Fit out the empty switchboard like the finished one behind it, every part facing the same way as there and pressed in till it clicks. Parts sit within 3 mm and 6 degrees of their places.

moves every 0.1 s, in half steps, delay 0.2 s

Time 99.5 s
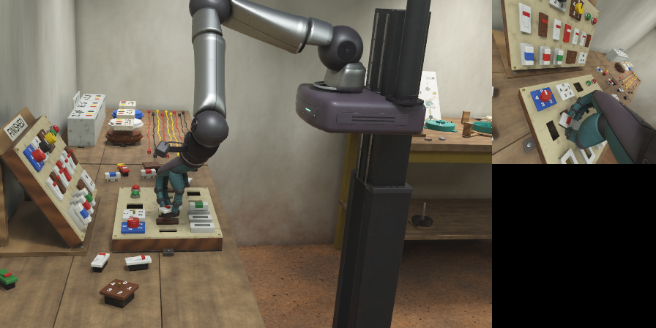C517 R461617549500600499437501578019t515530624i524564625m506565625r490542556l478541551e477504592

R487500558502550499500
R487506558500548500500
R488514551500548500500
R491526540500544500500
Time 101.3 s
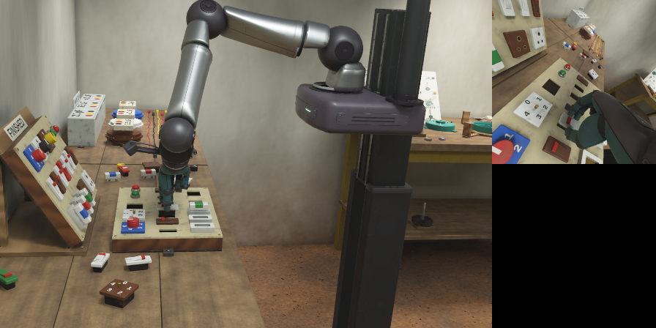C517 R457624563500600501483499599019t515530624i524564625m506565625r490542556l478541551e475512598

R501510502
R501512502
R501510502
hold
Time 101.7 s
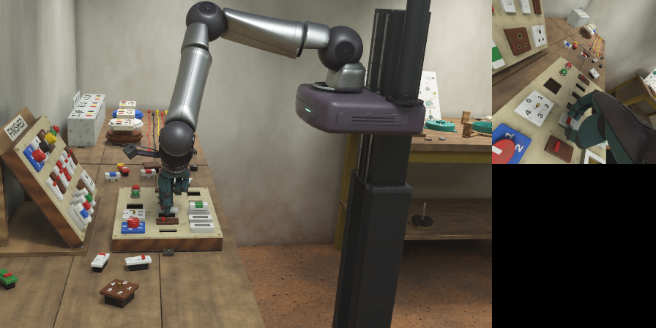C517 R457626563500600501483499599019t515530624i524564625m506565625r490542556l478541551e475514598

R502502504
hold
hold
hold
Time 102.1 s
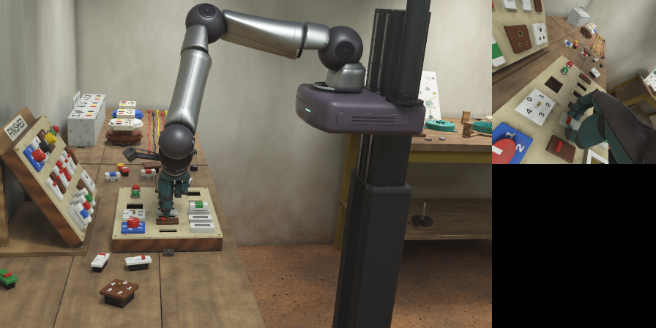C517 R457627563500600501483499599019t515530624i524564625m506565625r490542556l478541551e475514598

Rt502513496i499493498m500494497
R501496502t501504499i499498499m500498499
Rt500499500i500501500m500501500
R503492501t500497500i500503500m500504500
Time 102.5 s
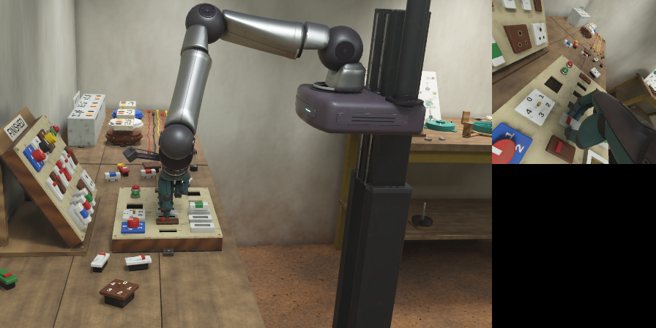C517 R457627563500600501483499599019t516530624i524564625m506564625r490542556l478541551e475514598

R503474501t500497500i500503500
R503456505503500501500
R502460521514500502500t500498500r500500503l500500502
R503480537525500505500r500499504l500499503
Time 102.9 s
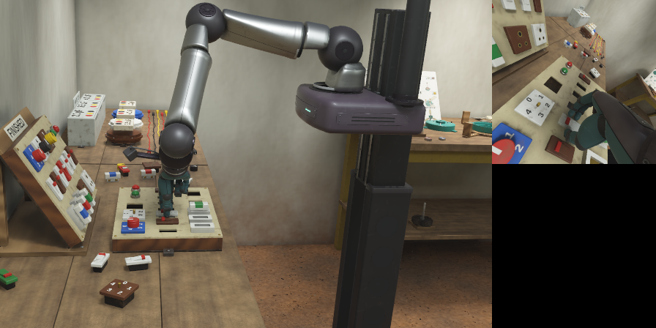C517 R457624563500600501483499599027t516526624i524568625m506568625r490542556l478541551e475512598

R502504535524500503500m500500501r500497504l501498506
R500518522r500499505l500499504
R500528509i500501500r500499505l500500503
R500532504503500501500r500500504l500500502
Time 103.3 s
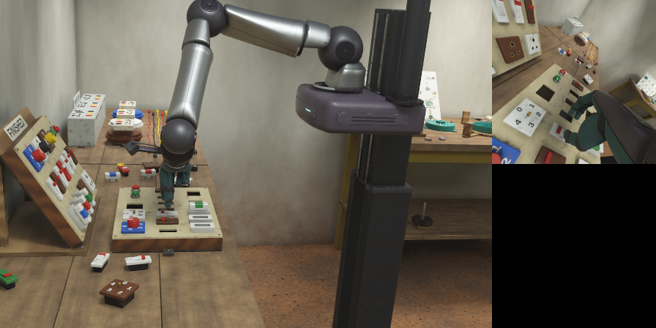C517 R457622568498599513483487598028t516525624i524568625m506569625r490540561l479540556e475512595

R504534503t500499500
R503538505l500500501
R504538507r500500501l500500501
R503532510t500495502
